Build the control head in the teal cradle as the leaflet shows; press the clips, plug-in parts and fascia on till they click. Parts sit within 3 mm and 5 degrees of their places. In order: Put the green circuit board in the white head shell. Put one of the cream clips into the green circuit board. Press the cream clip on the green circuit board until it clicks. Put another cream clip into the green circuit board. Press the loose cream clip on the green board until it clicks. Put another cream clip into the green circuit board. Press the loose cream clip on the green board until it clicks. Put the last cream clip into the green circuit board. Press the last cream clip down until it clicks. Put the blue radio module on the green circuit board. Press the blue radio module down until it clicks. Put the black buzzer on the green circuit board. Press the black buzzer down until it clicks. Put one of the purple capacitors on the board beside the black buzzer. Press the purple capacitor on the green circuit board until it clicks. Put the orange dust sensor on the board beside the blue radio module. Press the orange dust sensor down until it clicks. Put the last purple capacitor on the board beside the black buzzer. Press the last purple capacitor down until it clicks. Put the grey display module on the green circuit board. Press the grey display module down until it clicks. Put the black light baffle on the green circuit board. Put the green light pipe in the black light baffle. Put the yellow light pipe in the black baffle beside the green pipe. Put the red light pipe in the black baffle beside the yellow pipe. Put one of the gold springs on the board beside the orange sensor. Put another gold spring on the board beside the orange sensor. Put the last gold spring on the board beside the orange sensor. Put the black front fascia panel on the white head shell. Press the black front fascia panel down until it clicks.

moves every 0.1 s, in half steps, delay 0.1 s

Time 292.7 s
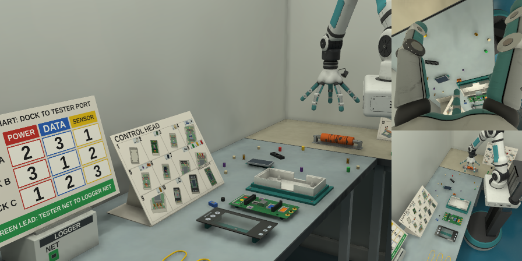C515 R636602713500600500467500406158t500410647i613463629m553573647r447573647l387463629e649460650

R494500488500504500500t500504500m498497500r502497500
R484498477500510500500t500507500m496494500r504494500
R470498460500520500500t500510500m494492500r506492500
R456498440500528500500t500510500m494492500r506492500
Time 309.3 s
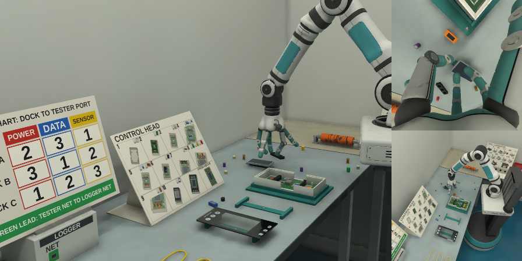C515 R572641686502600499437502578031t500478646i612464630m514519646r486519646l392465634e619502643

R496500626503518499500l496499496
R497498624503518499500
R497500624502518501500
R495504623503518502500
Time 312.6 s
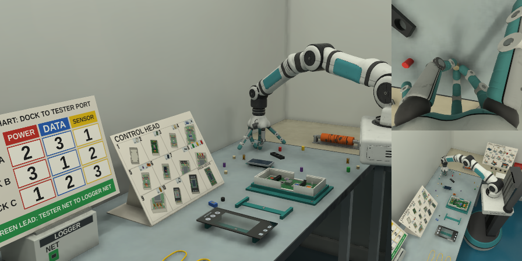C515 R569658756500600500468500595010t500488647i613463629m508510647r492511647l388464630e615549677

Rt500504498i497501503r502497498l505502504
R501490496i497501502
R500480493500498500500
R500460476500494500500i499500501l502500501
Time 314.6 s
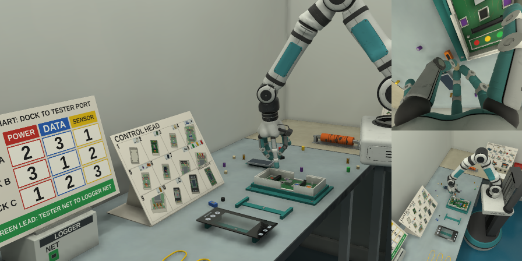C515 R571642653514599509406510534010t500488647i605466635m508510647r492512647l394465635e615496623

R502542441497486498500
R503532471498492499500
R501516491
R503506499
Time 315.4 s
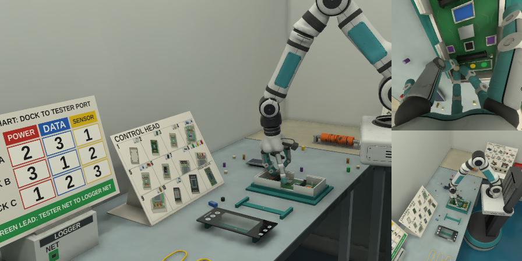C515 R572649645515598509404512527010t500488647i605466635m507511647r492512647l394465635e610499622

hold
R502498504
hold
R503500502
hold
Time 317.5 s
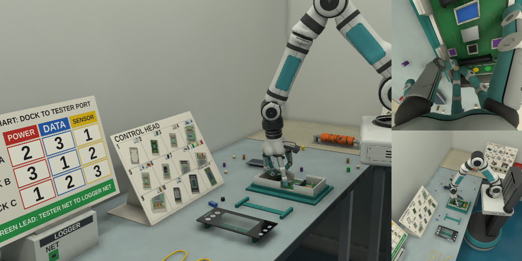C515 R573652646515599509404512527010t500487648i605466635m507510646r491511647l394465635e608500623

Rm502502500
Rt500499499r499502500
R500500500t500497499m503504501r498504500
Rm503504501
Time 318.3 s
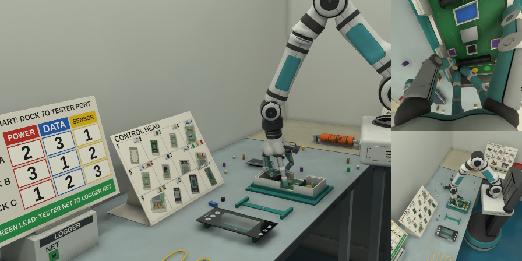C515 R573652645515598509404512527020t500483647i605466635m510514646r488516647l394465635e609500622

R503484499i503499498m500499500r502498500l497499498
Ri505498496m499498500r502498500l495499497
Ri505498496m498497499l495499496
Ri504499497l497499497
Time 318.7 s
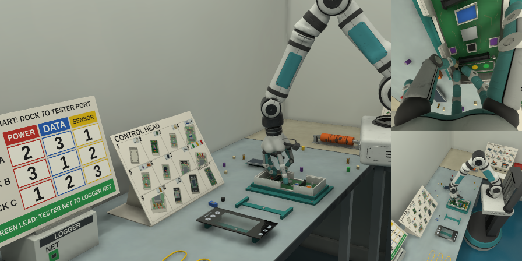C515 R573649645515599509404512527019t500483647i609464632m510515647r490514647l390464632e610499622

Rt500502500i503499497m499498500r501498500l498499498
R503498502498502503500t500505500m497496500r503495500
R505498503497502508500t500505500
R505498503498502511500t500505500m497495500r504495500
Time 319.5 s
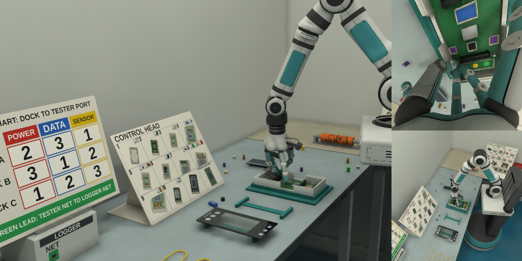C515 R574649646506600506404503529002t500492647i612463629m507507648r494507649l387463629e614497623

R502514501t500503498i498501502m495496496r505496496l502501502
R503520499i497501503r505497497l503501503
R506524499i495502505
R507522497t500503499i496502504l502501502
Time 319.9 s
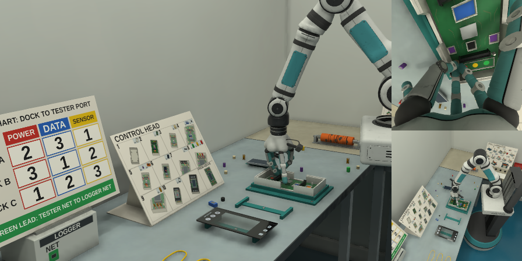C515 R573651646503600506405501530000t500493646i611464631m507505648r494504648l389464631e613497624

Ri496501503
Ri499500500l501501501
Ri499500501
R506520499i499500501
R504498501498500499500t500498499i501500500m498502498r502502499l499499499
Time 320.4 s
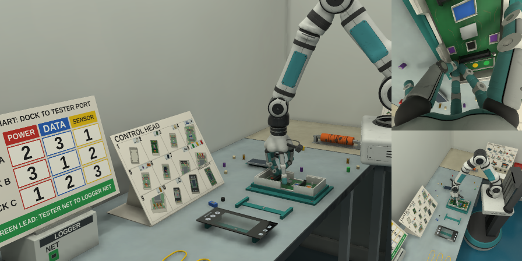C515 R573651646503600507405501530000t500493647i608465634m507505648r494504649l391465633e613497624

R501476503500500500500t500490500i503499497m503509499r496510499l497499497
R494464513499504502500t500484501i506498495m508515501r496509496l497499497
R490464525499510502500t500487501m506511500r494511499
R481480552499516502500r494509500l496499496
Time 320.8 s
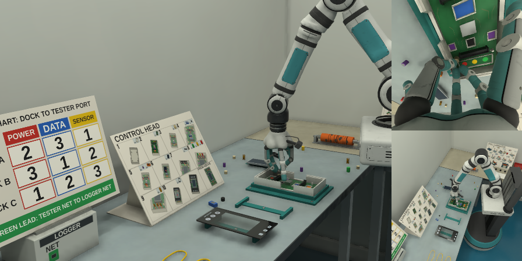C515 R572645648503600506405501532018t500481647i611464631m511515647r492511646l390465632e617495623

R467492579499524502500l496499496
R456498603499530502500
R449498613498532503500
R448500617499534504500l498499498
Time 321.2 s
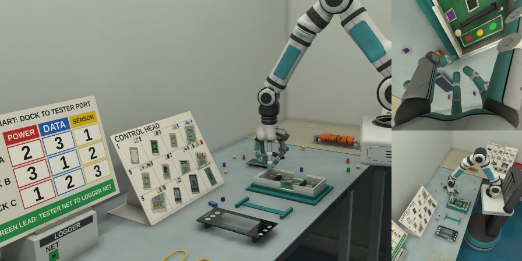C515 R564644666503600504413501550029t500478647i612463630m513518647r487518647l390465632e613501633

R449500620499534504500
R449500620499534502500l496498496
R447502619499534502500
R448510617499534504500l497499497
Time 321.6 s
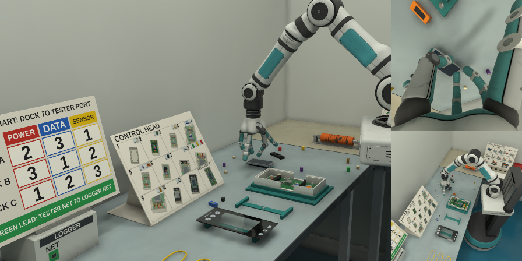C515 R552644693502600502429500571029t500477647i612463630m513518647r487518647l388464630e607513647

R450520614499532504500l500500499
R455530600501530503500
R463536581501526503500l499500499
R476528552501518503500l498499498
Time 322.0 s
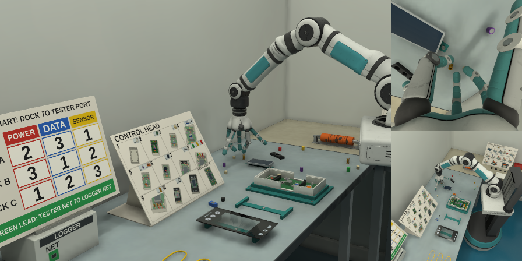C515 R541650716501600500448501585029t500477647i612463630m513518647r487518647l390464632e602532659

R489516526502510501500l498499498
R496504509l496499496
hold
hold
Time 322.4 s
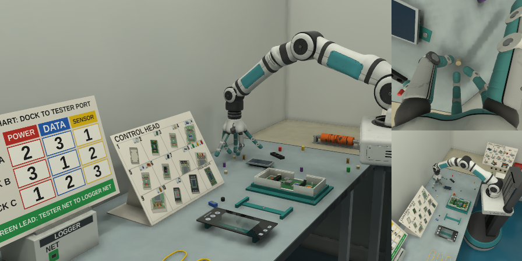C515 R539653722500600500454500589029t500477647i612463630m513518647r487518647l390464632e601537661

hold
hold
R499498497
hold
hold
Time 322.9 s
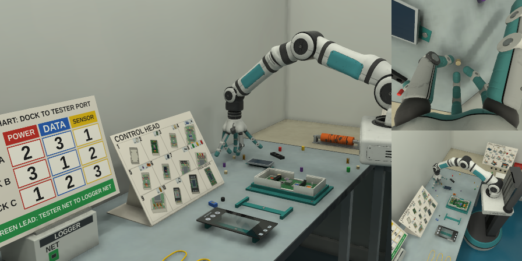C515 R538653722500600500454500589029t500477647i612463630m513518647r487518647l389464631e600537661

hold
R498504499t500504500m498497500r503497500l498499498
R497512501t500506500m497496500r503496500
R497518501t500506500m497496500r503496500
R499520502t500506500m497495500r503495500
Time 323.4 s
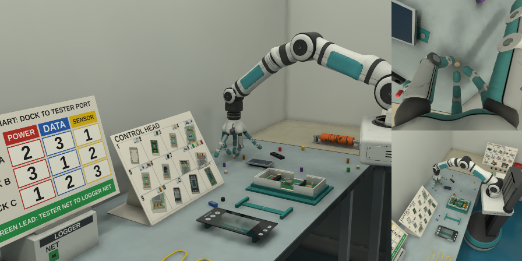C515 R538655722500600500454500589022t500482647i612463630m512516647r489516647l389464631e600539661

R500512500t500506500m497495500r503495500
R503506499t500506500m497495500r504495500
Rt500506499m496495499r504495499
R501500498t500501499m496495499r501499499
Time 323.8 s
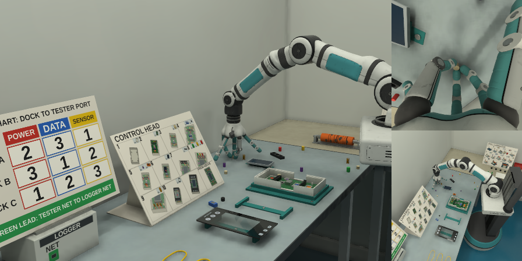C515 R537658722500600500454500589011t500488648i612463630m508511647r492512648l389464631e599541662

R501500498t500504498m498498499r502496498
Ri498501501m498498498l501500500
Ri498501502m499499498r503496498l501500501
Ri496501503
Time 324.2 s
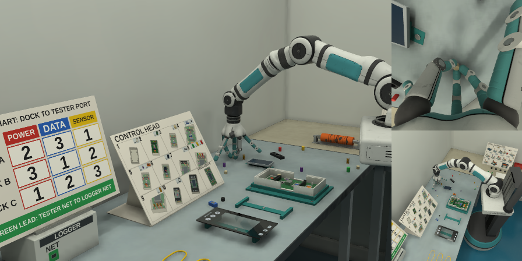C515 R537658722500600500454500589010t500488648i611464631m508510647r492511648l391464633e599541662

R501498498t500504498i496501504
R501492498l500501500
R502480494
R505460479i501500499l501500500
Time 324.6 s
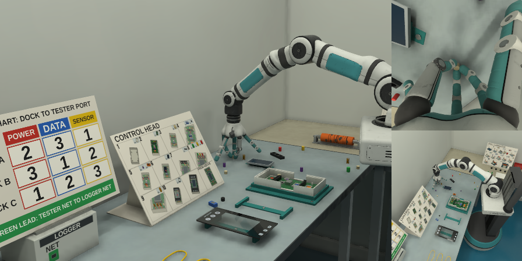C515 R537656722500600500454500589010t500488648i607465634m508510647r492511648l391465633e600539661

R511442459497498501500r502496498l502500501
R520436429494496501500l503501502
R528440400494496501500
R533458382494496501500
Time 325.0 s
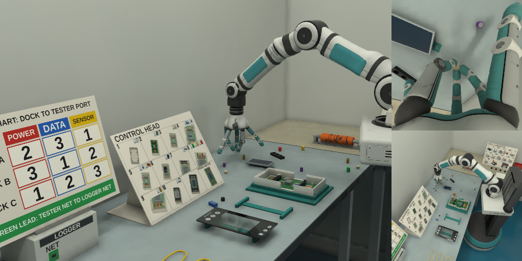C515 R541644707499600498452502588010t500488648i606466635m508510647r492511648l394466635e604522653

R536476374492496502500
R535490371490494500500
R535496371492494502500
R535500371492496502500
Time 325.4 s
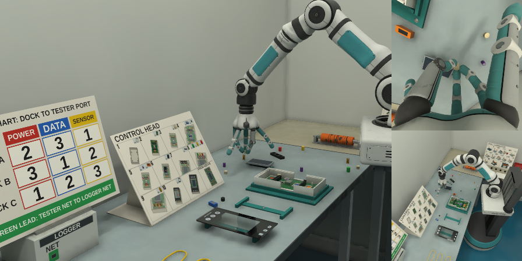C515 R549641679498600493448505585010t500488648i606466635m508510647r492511648l394466635e609507640

R538498371492496502500
R537498372492494502500
R536500374492494502500
R534510380492496502500
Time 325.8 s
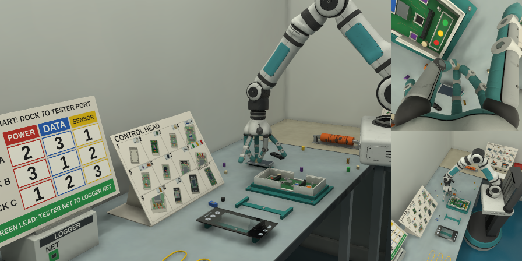C515 R556641651497599488445509583010t500488648i606466635m508510647r492511648l394466635e613499628

R531518392492496502500
R523528421
R516534448496498499500
R508528474
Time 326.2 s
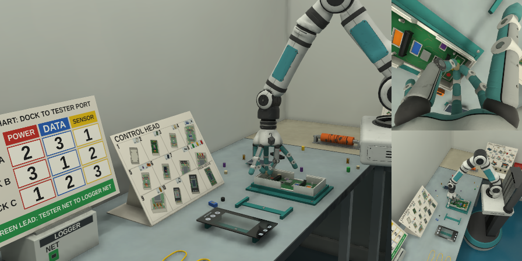C515 R561647632497599484443512582010t500488648i606466635m508510647r492511648l394466635e612498623

R503514492
R503504499499500502500
hold
hold
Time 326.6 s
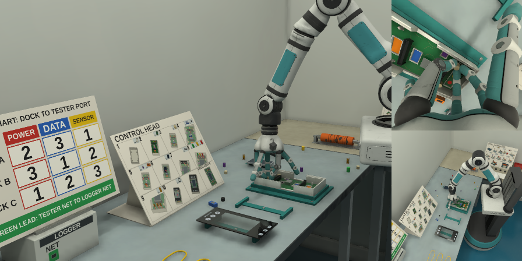C515 R562649631497599483443512581010t500488648i606466635m508510647r492511648l394466635e611499623

hold
hold
hold
R503500502
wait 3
R504498498
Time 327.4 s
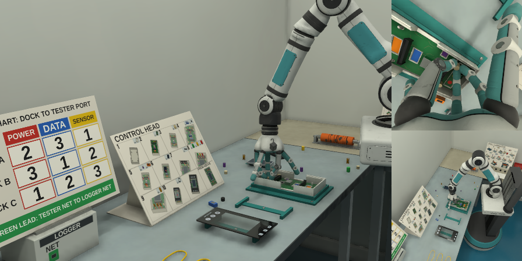C515 R562649631497599483443512581010t500488648i606466635m508510647r492511648l394466635e610499623

R503500495
R502502497
R502506497
R503506499
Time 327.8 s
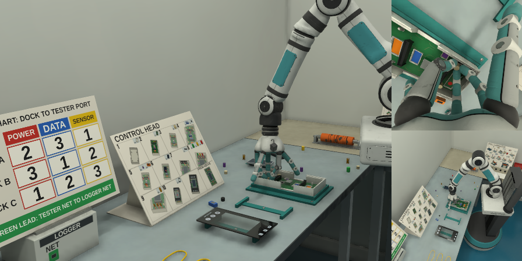C515 R562650630497599483443512581010t500488648i606466635m508510647r492511648l394466635e610499623

R503506499
R502506501
R502506501
R502504501
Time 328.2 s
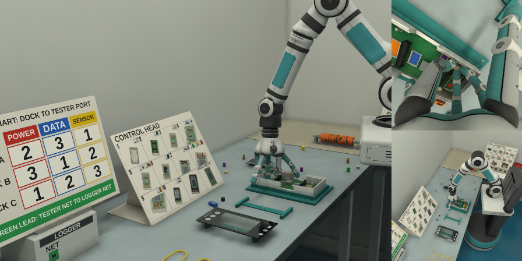C515 R562652630497599483443512581010t500488648i606466635m508510647r492511648l394466635e609500623

R502502501
hold
hold
R502504501t500502499i501500499m500499500r501498499
Rt500501500i501500500m500501500r500501500
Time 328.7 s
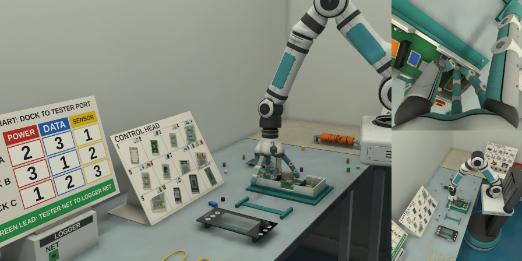C515 R562652630497599483443512581010t500488648i606465635m508510647r492511647l394466635e608500623

Rt500499500
Rm500501500r499502501
Rt500500499i500499500m501501500r498502501
Rt500500499m501502500r498503501
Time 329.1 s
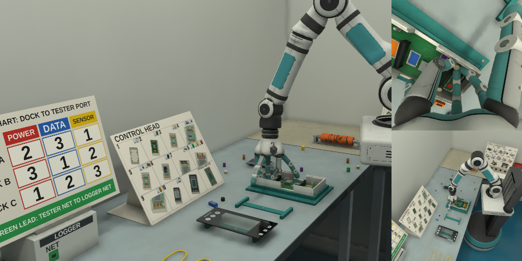C515 R562652631497599483443512581011t500486648i606466635m508511647r492510647l394466635e608500623

R504500501t500497499m503504500r496506501
Rt500496499i500501500r495507501
Rr495507502
R502498501t500499500m503502500r495506502
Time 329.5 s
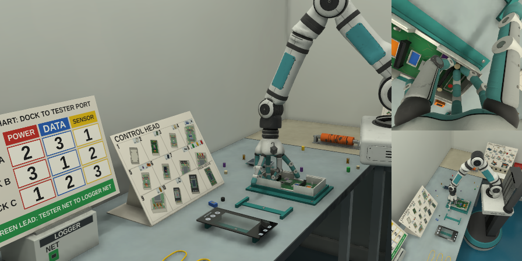C515 R562652631497599483443512581017t500483647i606466636m510514646r491513646l394466635e608500623

R502488501t500500501m503502501r495506503
R503480502t500501499i509497492m501500500r499502501l493497494
Rt500503498i508497493m498498499r502497498l495498496
R503494499i506498495r503495498l498499499
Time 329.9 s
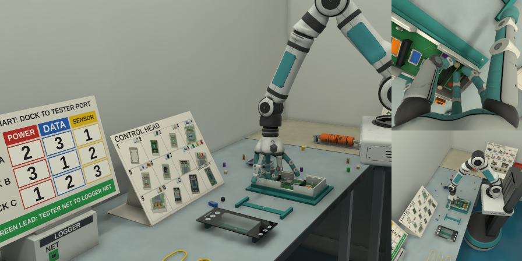C515 R562650631497599483443512581023t500483647i607466635m512515647r487517648l391465633e610499623

Ri502499498l503501502
Rt500499501i504498496m499499501r501498501l498499498
Rt500500501i502499498m500499500r501500500l498499498
R503498499504498501500t500501501i503499497m500499501r501499500l496499496
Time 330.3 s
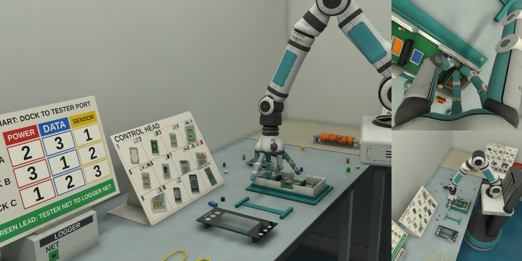C515 R562650631497599483443512581017t500484646i611464631m510513646r490513647l390464632e610499623

R501498498509496501500t500504500m497496500r503496500
R502498497509496501500t500505500i501500499
R502496497509498501500t500505500m497496500r503496500
R504496498509498501500t500505500m497496500r503496500
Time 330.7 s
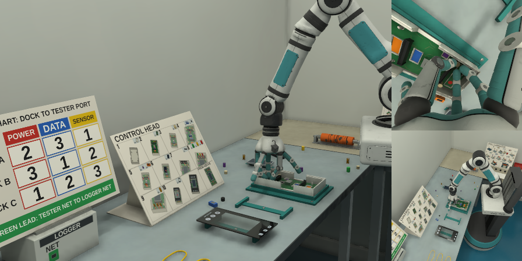C515 R562649630497599489441507581009t500488647i613463629m507510647r492511647l388464629e611498620

R502498497509498501500t500505500m497496500r504496500l499500500
R501498498506498502500t500505500m496495501r504495500
R502500501t500503500m495495502r505494502
R502506501t500503498i498500502m496497497r504496497l503501502
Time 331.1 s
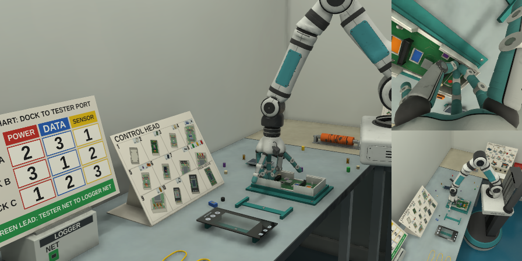C515 R562649630496600494440502580001t500494647i613464629m507507649r493507649l386463628e611497619

R503514499t500504498i496501504m495496497r505496497l503501503
R503520499m495497497r505497497l503501503
R504522501i498501502r505497498l505501504
R504522501l502500502
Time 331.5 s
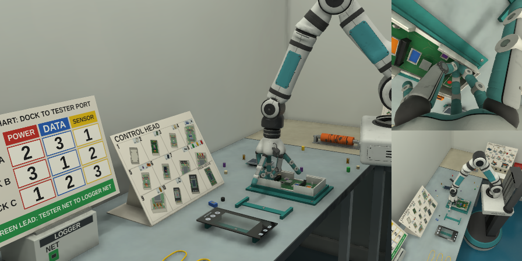C515 R562651630495600494440502580000t500494647i610464632m506505649r493506649l389464631e610498619

Ri499500500l501500501
Rl502501501
Rl501500500
R506518499i498501502l499500499
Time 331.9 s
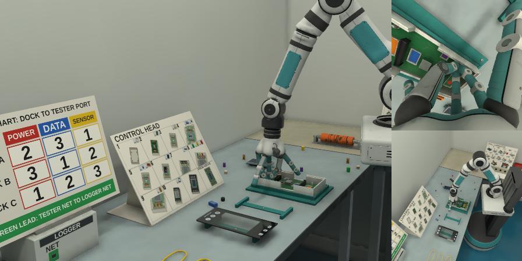C515 R562651630495600494440502580000t500494647i608465633m506505649r493505649l393465634e610498619

R503498499t500498499i500500501m498501498r502501498l497499497
R503474502500500500500t500489500i503499498m506511501r497508498l496499497
R512456511500502500500t500484500i505499496m507512498r494512499l496499496
R526450523500506500500t500486501i504499496m507512500r492514501
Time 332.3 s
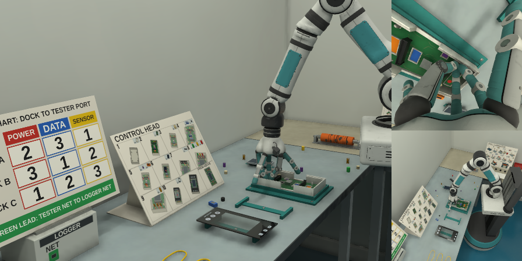C515 R562647630495600494440502580008t500488646i610464632m508510649r493509647l390464631e615495618

R548466543500512500500t500492500m504507498r495508500
R566484563499518497500r498503499
R585494581499522497500i504499497
R596498590501524498500i504499496l500500501
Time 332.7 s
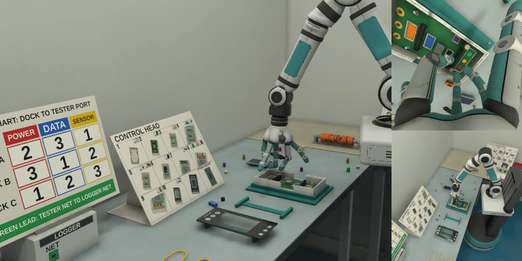C515 R574641641495600494449503586029t500477647i610465632m513518647r487518647l388464629e625491622

R602500592502526497500i503499497
R601500594501526496500l500500501
R601500594501524496500
R602500595503524495500
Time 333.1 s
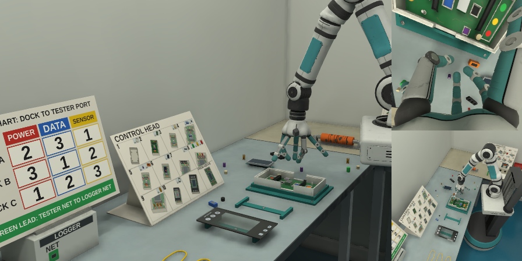C515 R595641661496600494467504594030t500477647i613463629m513519647r487518647l387464630e634490631

R602500595503524495500l499499499
R601500594502524497500l498499498
R601500594502526497500
R599500595503526495500l499500499
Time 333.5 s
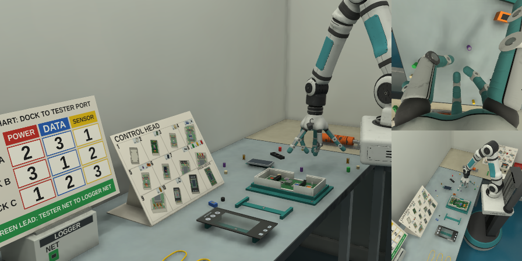C515 R617641682496600496484503599030t500477647i613463629m513519647r487518647l387463629e643491640

R601500594503524495500
R601500594503524495500
R601500594502524497500
R599498595502526497500
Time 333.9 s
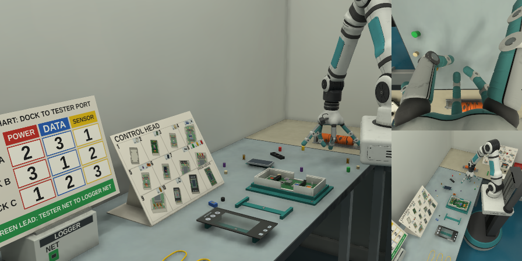C515 R639641703498600498503502600030t500477647i613463629m513519647r487518647l387463629e652495649

R599498595502526497500
R596500590503524495500
R584500580503522495500
R566500563502518497500
